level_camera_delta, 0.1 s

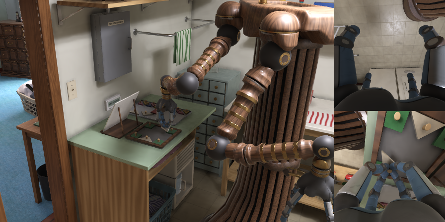R 2 882 1842, -1 100 0, -55 0 84, 9, tips 0 -13 178, 15 0 178, 0 16 178, -14 0 178. L 539 823 955, 0 100 0, -23 0 97, 195, tips 0 110 179, 110 0 179, 0 -110 179, -110 0 179. Base. Camera 959, 0 39 92, 100 -1 0

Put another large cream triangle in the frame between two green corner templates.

R499503458500527500491t500507496i490500494m500489494r512500493 L500500500 B500500500
